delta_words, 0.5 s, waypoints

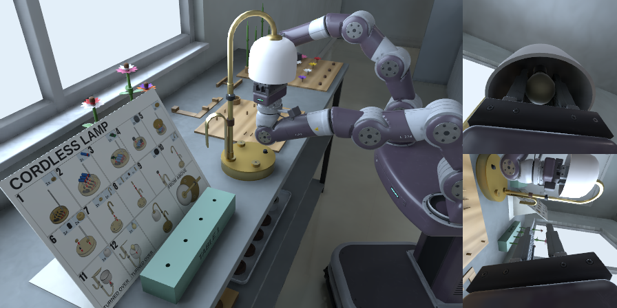R 90 404 1142, -42 6 -91, 26 -95 -18, 27. L 103 296 911, 0 -100 0, 61 0 79, 44. Base. Camera 1421, 0 55 84, 100 0 0

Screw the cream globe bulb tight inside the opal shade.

R right 0 tipaway 0 L left 1 down 1 cw 21 open 16 B500500500
